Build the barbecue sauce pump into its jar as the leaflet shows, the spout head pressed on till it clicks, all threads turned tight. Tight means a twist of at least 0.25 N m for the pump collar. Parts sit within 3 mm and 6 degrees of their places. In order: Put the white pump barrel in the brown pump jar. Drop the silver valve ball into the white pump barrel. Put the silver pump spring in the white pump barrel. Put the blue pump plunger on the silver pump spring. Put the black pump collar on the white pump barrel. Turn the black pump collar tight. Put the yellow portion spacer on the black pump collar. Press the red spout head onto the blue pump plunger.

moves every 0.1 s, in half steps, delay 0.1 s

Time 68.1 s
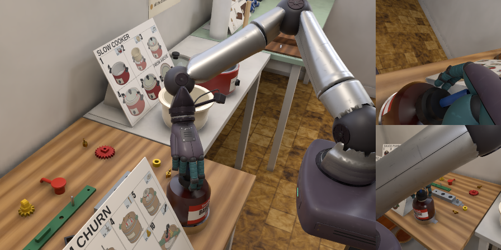C535 R512661423500600500525500403068t515505624i523588625m506588625r490540566l479539559e573575487

Rt500505500i500495500m500495500
Rt500504500i500495500m500495500
Rt500504500i500495500m500495500
Rt500504500i500495500m500495500
Rt500499500i500499500m500499500
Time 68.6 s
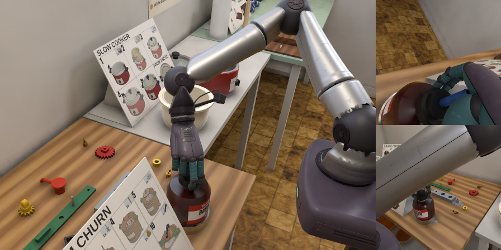C535 R512661423500600500525500403054t515511624i524580625m506580626r490540566l479539559e573576487

Rt501509500i500496500m500496499r500500499
Rt501519498i499492499m500491498r500500497l500500498
Rt502526495i499488498m500488497l501500497
R503500500500526500500t501524495r500500497
R501500498500568500500t502525495i499486498m500486497r500500497l501501497
R501498498500606500500r500500497
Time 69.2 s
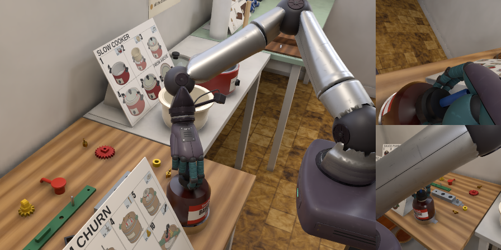C535 R512661423500600500522500402051t515514624i524579625m506580625r490540563l479539557e573575487

R500498500500628500500r500500497l500500498
R502500501500636500500r500500497l500500498
R502500501499640502500
R502500501500638500500
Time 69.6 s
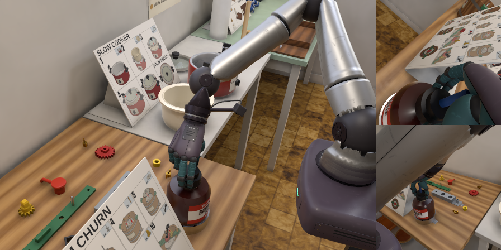C535 R511661423501600500460500408050t515513624i524578625m507579625r491540559l479539554e585562482

R502500501502634501500r499501498l500501499
R502500501502624501500
R503498502502612504500e459408315
R502498504502600504500t504526495r500502499l500501499e462440340
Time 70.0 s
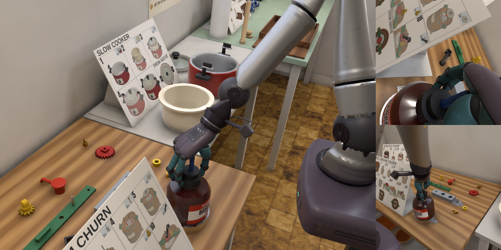C535 R511662423502600499408501460050t514513624i524578625m507579625r490541557l479540552e585540458

R502498504503592502500
R502498504503590500500e470474376
R502498504503590500500
R502498504502592501500
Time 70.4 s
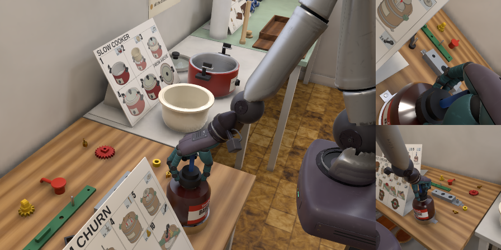C535 R511662423500600499401500514050t515513624i524578625m507579625r490542556l478541551e579532434

R502498504503600500500
R503498502501610498500
R504500501501622498500
R506500502500630497500i498489498m499490497
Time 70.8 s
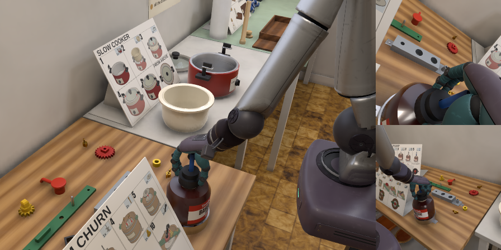C535 R511662423499600499423499563050t516512624i524577625m507577625r490543556l478541551e573532424

R507500500500636497500
R506500499500638497500
R506500499500640497500
R506500499500638497500
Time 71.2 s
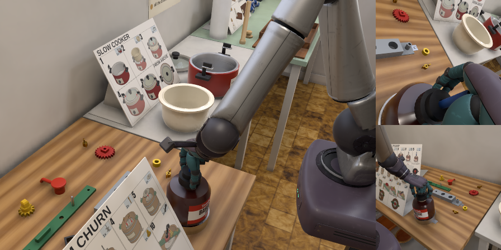C535 R511662423499600500486500599050t516512624i524577625m506577625r490543556l478541551e561537421

R504500498500604497500
R504498498501562498500
hold
hold
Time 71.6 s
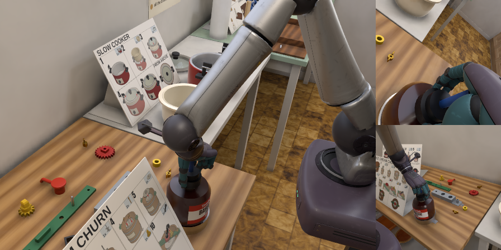C535 R512662423500600500546500589050t516512624i524577625m506577625r490543556l478541551e552543422

hold
hold
R503498500498508499500
R503498500498516499500t500527495
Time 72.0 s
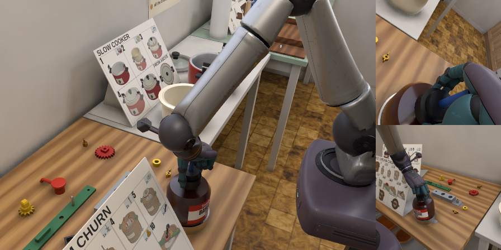C535 R512662423500600501550500587050t516512624i524577625m506577625r490543556l478541551e552543422

R503498500500524500500
R503498500500526500500
R503498500500526500500
R504498501500526500500
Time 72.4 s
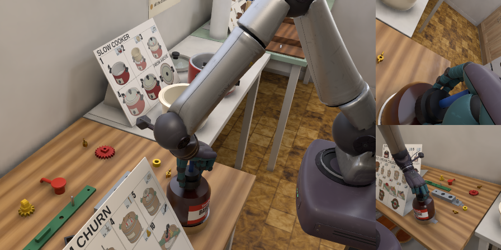C535 R512662423500600500559500581050t515512624i524577625m506578625r490543556l478541551e550544423

R504498501500528500500
R506498499500528500500
R506498499498528499500
R504498498498528499500
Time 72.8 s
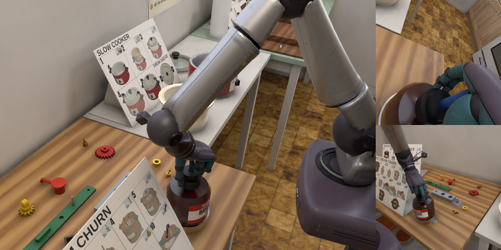C535 R511662423500600501570500571050t513512624i524577625m506578625r490543556l478541551e549545424

R504498498498528499500
R504500498500528500500t506527495m500489497
R506500499500522500500
R506498499500518500500t509527495
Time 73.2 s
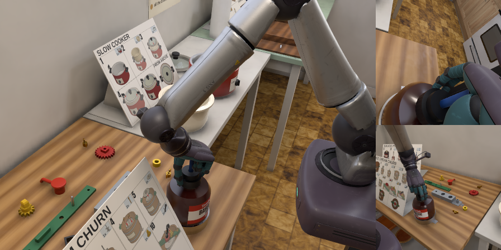C535 R511662423500600501581499559050t510513624i525577625m507579625r490543556l478541551e547547425

R502498501500500500500
Rt511527495i497489498
hold
hold
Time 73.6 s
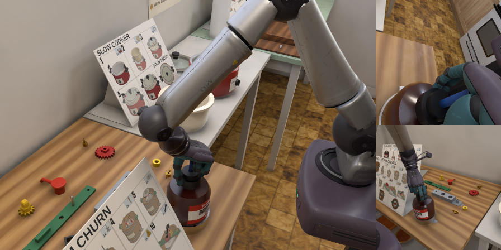C535 R511662423500600501582499557050t511513624i525577625m507578625r490543556l478541551e547547425

Rt511527495i497488498m499488497
Rt511526495i497489498
Rt506513499i499495499m499495499
Rt500499500i501500500m500501500
R502496501t500498500i500502500m500502500
Rt500496500i500504500m500504500
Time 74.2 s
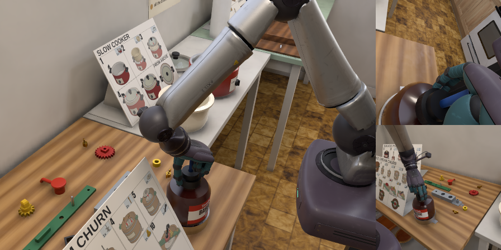C535 R511662423500600501581499558053t510511624i525578625m507580625r490543556l478541551e547547425

R502494501t502491500i499511500m500511500r500499502l500499501
R503492500t503492500m500508500r500497503l500499503
R504472501t503496500r500498506l501497504
R504442501t502500500i500501500m499501500r500499504l501499505
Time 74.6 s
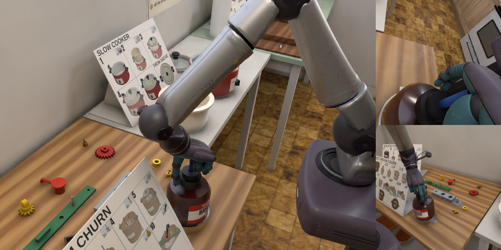C535 R511661423500600501582499558071t513503624i524589625m507589625r490540559l478540553e548547425

R503406502r500500503
R502380501t501501500r500500502l500500503
R502374501r500500502
R503386500r500500502l500500502
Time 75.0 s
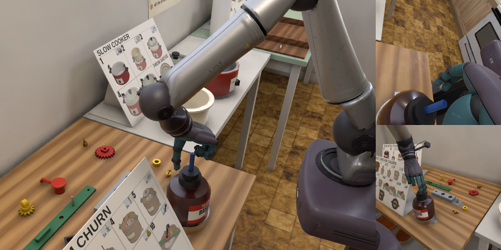C535 R511646424500600501582500558071t514503624i524589625m506589625r490540563l479539558e555541425

R503416500r500500502
R502452501r500500502
hold
hold
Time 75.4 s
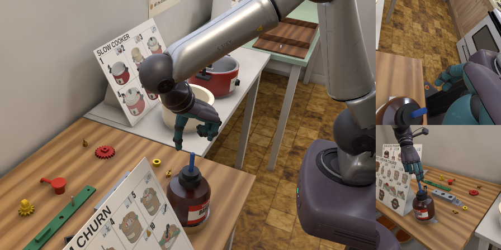C535 R511633423500600501582500558071t514504624i524589625m506589625r490540566l478539559e563536424

hold
R504498501
hold
hold
R503498502
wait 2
R503500502
Rt501498501i499503501m500493499
Rt500493501i496509501m499474489
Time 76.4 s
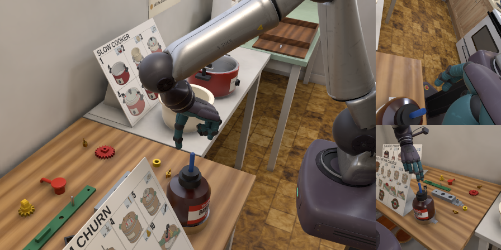C535 R512633423500600501582499558071t514504624i524589625m506589625r490540566l478539559e563536424

Rt500488500i493513499m499462470
Rt500488498i493512497m500465459
Rt501492498m501482467
Ri498503499
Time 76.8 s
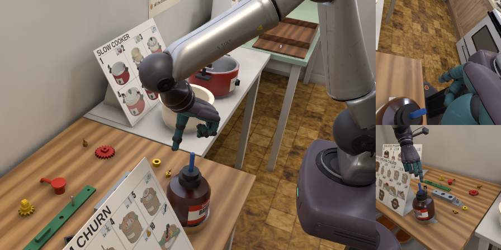C535 R512633423500600501582499558070t515491624i516604624m505546588r490540566l478539559e563536424

Rm501498493
Rt500499500m500500495
R501502506t500510501i500494502m500500496
R491524528502498504500t500517502i500488502
